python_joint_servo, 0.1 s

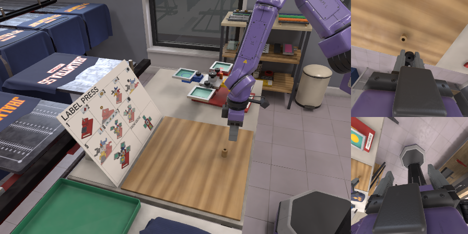R joints 128 20 89 101 89 115 -136, 358 12 389, 0 0 -100, 0 -100 0, 94. L joints 141 19 -64 129 71 -37 -54, 177 543 95, -1 1 -100, 83 -55 -1, 25. Torso joints 767. Base. Camera -416 963 693, 76 -27 -59, -35 -93 -4
right.servo_j([2.237, 0.342, 1.547, 1.769, 1.558, 2.013, -2.367])
right.gripper.move(0.094)
left.servo_j([2.455, 0.327, -1.123, 2.254, 1.231, -0.637, -0.934])
left.gripper.move(0.025)
torso.move(0.767)
base.move(0.000, 0.000, 0.000)

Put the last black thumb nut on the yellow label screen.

right.servo_j([2.236, 0.342, 1.548, 1.769, 1.558, 2.012, -2.366])
left.servo_j([2.399, 0.115, -0.973, 2.261, 1.262, -0.722, -0.413])
left.gripper.move(0.000)
